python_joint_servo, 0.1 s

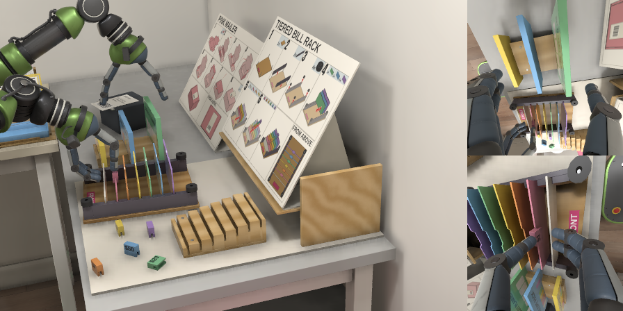R joints -51 -7 104 -54 -65 -114, 436 24 83, 37 -3 -93, -92 10 -37, 24, tips 0 -22 146, 12 18 146, -12 18 146. L joints 6 7 110 14 -79 160, 548 245 166, 0 0 -100, 96 -28 0, 126, tips 0 75 145, 12 -74 146, -12 -74 147. Torso joints 695. Base. Camera 352 -1324 691, 25 88 -41, 95 -29 -5
right.servo_j([-0.888, -0.129, 1.823, -0.942, -1.134, -1.982])
right.gripper.move(0.024)
right.move_thumb(0.000, -0.022, 0.146)
right.move_index(0.012, 0.018, 0.146)
right.move_middle(-0.012, 0.018, 0.146)
left.servo_j([0.108, 0.116, 1.920, 0.251, -1.381, 2.784])
left.gripper.move(0.126)
left.move_thumb(0.000, 0.075, 0.145)
left.move_index(0.012, -0.074, 0.146)
left.move_middle(-0.012, -0.074, 0.147)
torso.move(0.695)
base.move(0.000, 0.000, 0.000)

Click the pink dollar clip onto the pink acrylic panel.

right.servo_j([-0.868, -0.119, 1.787, -0.893, -1.122, -2.000])
right.gripper.move(0.007)
right.move_thumb(0.000, -0.009, 0.144)
left.servo_j([0.109, 0.120, 1.918, 0.252, -1.384, 2.784])
torso.move(0.693)
